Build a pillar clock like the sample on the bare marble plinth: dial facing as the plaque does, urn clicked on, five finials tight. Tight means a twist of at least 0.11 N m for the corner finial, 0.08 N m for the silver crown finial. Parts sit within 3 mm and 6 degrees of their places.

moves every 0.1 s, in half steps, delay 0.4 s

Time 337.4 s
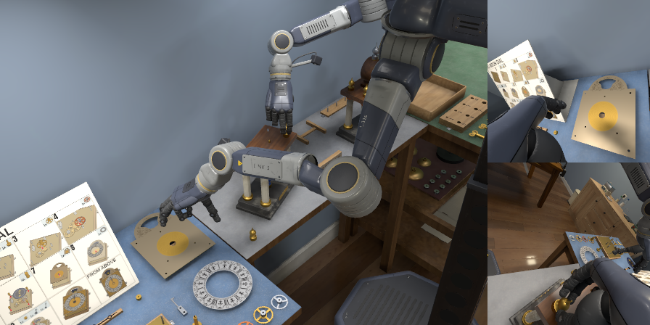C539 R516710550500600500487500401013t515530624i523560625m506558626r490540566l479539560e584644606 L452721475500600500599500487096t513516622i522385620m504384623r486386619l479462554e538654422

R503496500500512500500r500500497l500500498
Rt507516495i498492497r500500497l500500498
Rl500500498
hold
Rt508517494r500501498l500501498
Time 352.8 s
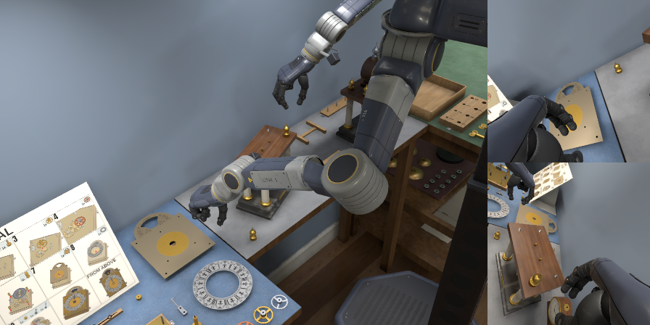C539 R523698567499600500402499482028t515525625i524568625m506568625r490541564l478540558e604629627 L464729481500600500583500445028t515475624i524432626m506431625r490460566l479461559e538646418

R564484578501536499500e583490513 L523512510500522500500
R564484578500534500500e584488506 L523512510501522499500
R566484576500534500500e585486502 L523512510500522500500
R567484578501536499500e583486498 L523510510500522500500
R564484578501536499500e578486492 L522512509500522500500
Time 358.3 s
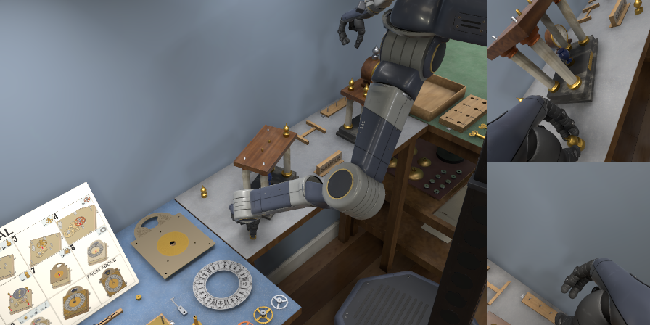C539 R575686629500600501432500574027t515525625i524568625m506568625r490540566l479539559e669621628 L488754493501600500511500401011t515467624i524442626m506441625r490460562l479461555e541663429

L506404517500492500500t502484495i498509497m499507497l500499498e485438470
L507404520500492500500t502482494i498510496e479434475
L508406524500492500500t503481494i498511496m500508497r499499499e481438482
L511408529501492499500l500499499e478436488
L520418543501492499500t503482494r500499499e472442498
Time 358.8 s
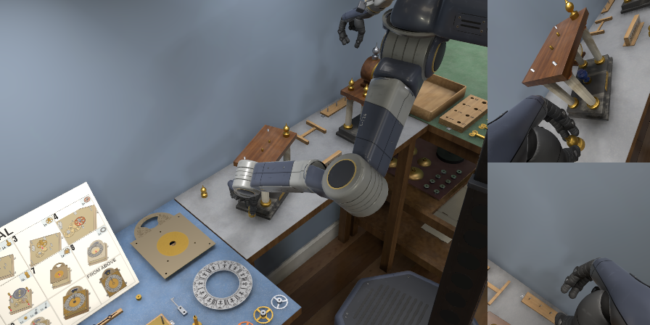C539 R575686629500600501432500574027t515525625i524568625m506568625r490540566l479539559e669621628 L489733497500600501517501401011t515467624i524442626m506441625r490460558l479460553e539651421

L528432555500492500500e464450510
L532452562500494500500e460464520
L531474561500494500500m500508496r499499499
L523496546
L517510526501498499500
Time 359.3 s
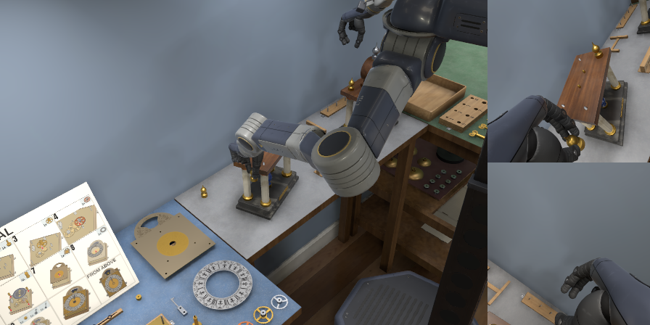C539 R575686629500600501432499574027t515525625i524568625m506568625r490540566l479539559e669621628 L492709506500600500524500403010t514467624i524443626m506441625r490458556l478458551e533634416

L509508511
L504502501t502487496i498508497m499506497r500499500
hold
hold
L503504500
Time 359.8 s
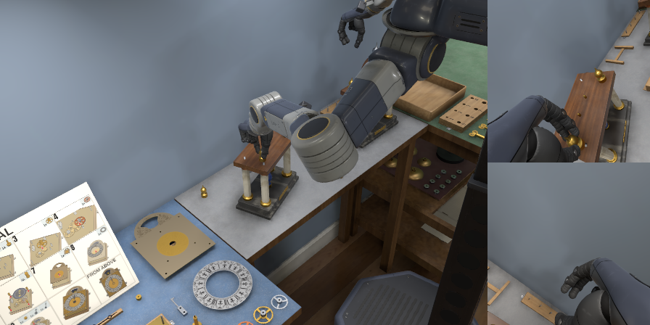C539 R575686630500600501432500574027t515525625i524568625m506568625r490540566l479539559e669621628 L498706519500600500528500404010t515467624i524443626m506441625r489458556l478458551e525630422

L504510498
L504510498
L501506499
L501506499
L501506499
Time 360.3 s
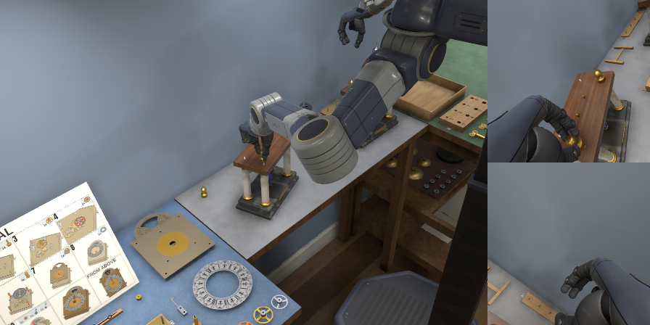C539 R575686629500600501432499574027t515525625i524568625m506568625r490540566l479539559e669621628 L498707519500600500528500404010t514467624i524443626m505441625r490457556l478458551e525631422

L501504499
L503502500
hold
hold
L501502499500526500500
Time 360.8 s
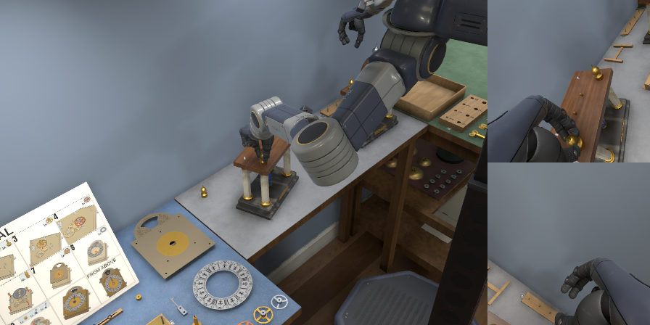C539 R575686629500600501432499574027t515525625i524568625m506568625r490540566l479539559e669621628 L499709519501600500528500404010t515467624i524443626m505441625r490457556l478458551e525633422

L501502499499550501500
L501502499499558501500t502485495e494530516
L501502499500570500500t502483495i498509497m500506498
L500500497501586499500t502481494i498510497m500507498
L500502497500598500500
L501502499500604500500m500508497
